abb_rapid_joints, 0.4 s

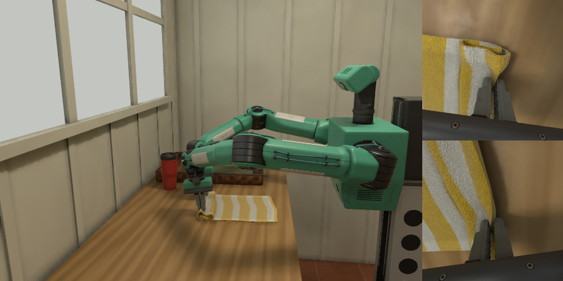R joints 101 15 -115 69 -65 79 -46, 679 -83 34, -15 -1 -99, 99 5 -15, 7. L joints 101 18 -114 75 113 -78 -36, 658 80 34, -14 -1 -99, 99 5 -14, 5. Torso joints 515. Base. Camera 400 1331 585, 17 -96 -21, -99 -17 -1
T_ROB_R: MoveAbsJ [101.3,15.2,-115.5,69.1,-65.2,79.3,-45.7], vmax, fine, tool0;
T_ROB_R: g_MoveTo 6.9;
T_ROB_L: MoveAbsJ [101.4,17.6,-114.1,74.9,113.4,-77.8,-36.3], vmax, fine, tool0;
T_ROB_L: g_MoveTo 5.3;
Set_torso [514.5];
Set_base [0.0,0.0,0.0];

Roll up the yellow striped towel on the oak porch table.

T_ROB_R: MoveAbsJ [105.6,18.9,-117.2,80.6,-72.0,70.7,-37.7], vmax, fine, tool0;
T_ROB_R: g_MoveTo 5.7;
T_ROB_L: MoveAbsJ [105.3,20.4,-115.6,85.2,105.7,-70.9,-28.1], vmax, fine, tool0;
T_ROB_L: g_MoveTo 5.4;
Set_torso [515.5];
